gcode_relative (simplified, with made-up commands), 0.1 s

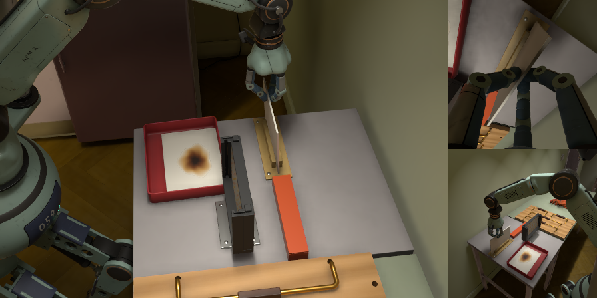R 467 335 138, 3 2 -100, 92 39 4, 0, tips 0 -9 146, 6 5 144, -4 5 146. Camera 669 -610 970, -22 66 -72, 96 29 -3

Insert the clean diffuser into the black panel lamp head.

G91 G1 X-0.6 Y-0.1 Z8.7 A0.0 B0.0 C0.0 S32.9
